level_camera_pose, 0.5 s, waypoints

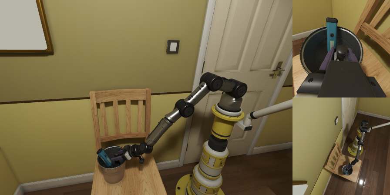R -164 727 665, -76 59 29, 35 0 94, 42. Camera 1320, 1 44 90, 100 -3 0
R459682416424559529535500594042

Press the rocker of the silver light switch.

R472649417426560531539501592042
